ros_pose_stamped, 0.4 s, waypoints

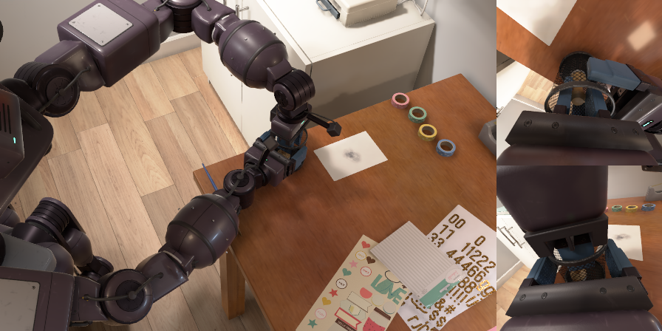R 703 433 68, 34 94 -5, 94 -34 1, 78. L 707 443 67, 1 0 -100, -26 -97 0, 23. Camera 893 -409 1135, -19 57 -80, 94 33 1
right_pose: {position: {x: 0.7029, y: 0.4332, z: 0.0679}, orientation: {x: -0.592, y: -0.420, z: -0.564, w: 0.394}}
right_gripper: {position: 0.0785}
left_pose: {position: {x: 0.7069, y: 0.4432, z: 0.0674}, orientation: {x: 0.991, y: -0.130, z: 0.006, w: 0.001}}
left_gripper: {position: 0.0235}

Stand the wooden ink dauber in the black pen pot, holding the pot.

right_pose: {position: {x: 0.7029, y: 0.4332, z: 0.0679}, orientation: {x: -0.589, y: -0.420, z: -0.565, w: 0.397}}
right_gripper: {position: 0.0726}
left_pose: {position: {x: 0.7064, y: 0.4438, z: 0.0658}, orientation: {x: 0.991, y: -0.130, z: 0.002, w: 0.005}}
left_gripper: {position: 0.0385}
